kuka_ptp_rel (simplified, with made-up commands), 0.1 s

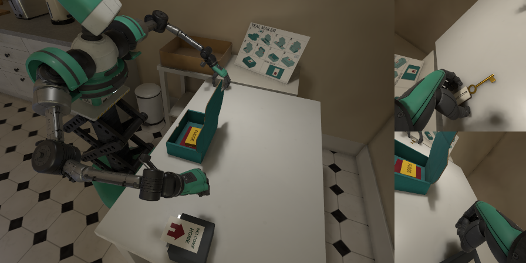R joints 62 49 -34 69 95 -72 -53, 631 -318 871, 10 14 -99, 57 80 17, 0, tips 21 44 80, 17 48 124, 6 43 74, -10 40 66, -22 39 60. L joints 77 93 -90 99 82 -29 8, 485 489 764, 0 0 -100, -100 5 0, 55, tips 15 -11 124, 21 -81 125, 4 -81 125, -13 -82 122, -27 -83 110. Torso joints 188. Base. Camera 758 -655 1476, -25 68 -69, 94 35 1

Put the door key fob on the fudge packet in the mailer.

L: PTP_REL {A1 0.05, A2 -0.05, A3 0.07, A4 0.02, A5 -0.08, A6 -0.13, A7 0.11}
L: GRIP(45.8)
L: SET_ring({ring_x 0.0, ring_y 1.0, ring_z 0.0})
